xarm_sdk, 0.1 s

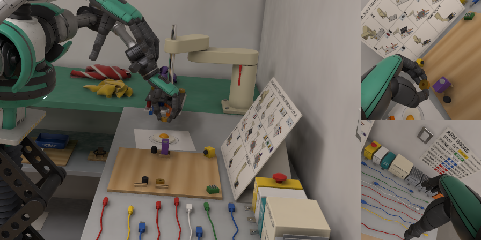R 393 -472 456, 0 0 -100, 100 0 0, 96, tips 15 -12 123, 21 106 124, 4 106 125, -13 107 122, -28 104 102. L 440 179 133, 0 0 -100, -99 14 0, 16, tips 15 -30 124, 24 -63 125, 6 -61 125, -10 -43 56, -22 -42 51. Base. Camera 566 -1638 713, -4 95 -31, 99 7 8
right.set_servo_cartesian([393.0, -471.8, 456.0, 179.8, -0.1, 90.0])
right.set_gripper_position(850)
right.move_thumb(15.0, -12.0, 123.1)
right.move_index(21.1, 105.7, 124.2)
right.move_middle(4.0, 106.2, 125.3)
right.move_ring(-12.5, 106.7, 121.6)
right.move_little(-28.2, 104.4, 102.2)
left.set_servo_cartesian([440.1, 178.5, 132.7, -179.8, 0.0, -98.0])
left.set_gripper_position(146)
left.move_thumb(15.2, -30.2, 123.6)
left.move_index(24.0, -62.8, 125.4)
left.move_middle(5.9, -60.6, 124.8)
left.move_ring(-9.9, -43.4, 55.6)
left.move_little(-21.8, -41.6, 50.8)
base.move(0.0, 0.0, 0.0)

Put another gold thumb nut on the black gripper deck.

right.set_servo_cartesian([393.3, -472.1, 455.7, 179.8, 0.0, 90.0])
right.move_thumb(14.9, -11.9, 123.1)
right.move_index(21.1, 105.6, 124.3)
right.move_middle(3.9, 106.2, 125.3)
right.move_ring(-12.6, 106.7, 121.6)
right.move_little(-28.2, 104.3, 102.2)
left.set_servo_cartesian([449.3, 230.8, 142.3, -180.2, 0.3, -91.0])
left.set_gripper_position(18)
left.move_thumb(17.1, -37.3, 121.6)
left.move_index(22.9, -56.7, 123.4)
left.move_middle(6.7, -58.5, 123.8)
left.move_ring(-10.1, -43.7, 55.4)
left.move_little(-21.4, -41.6, 50.8)
base.move(0.0, 0.1, 0.0)
